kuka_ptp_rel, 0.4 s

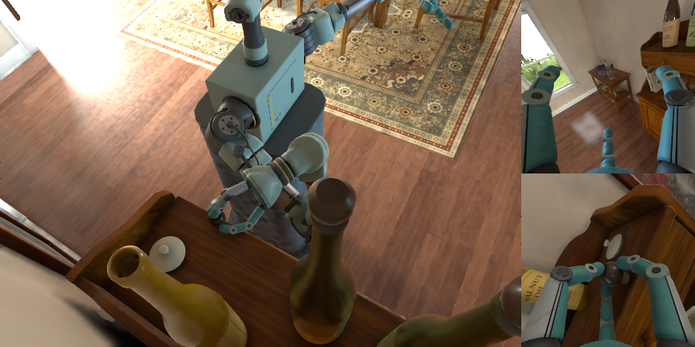R joints 62 11 0 136 29 120 -60, 220 -462 1371, -43 -89 -14, 6 12 -99, 28, tips 0 -15 144, 23 9 146, -24 10 146. L joints 109 58 -44 127 -130 87 -54, 454 194 1521, 87 -48 -10, -45 -87 21, 142, tips 0 82 147, 71 -41 147, -71 -41 147. Torso joints 448. Camera 537 -654 2057, -36 40 -84, 85 52 -11

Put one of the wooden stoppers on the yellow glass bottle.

R: PTP_REL {A1 0.62, A2 0.02, A3 -0.08, A4 -0.18, A5 0.13, A6 -0.23, A7 -0.26}
R: GRIP(13.3)
R: SET_index({index_x -1.6, index_y 0.6, index_z -0.1})
L: PTP_REL {A1 0.40, A2 -0.16, A3 -0.02, A4 -0.40, A5 0.17, A6 0.25, A7 -0.30}
SET_torso({t1 6.0})
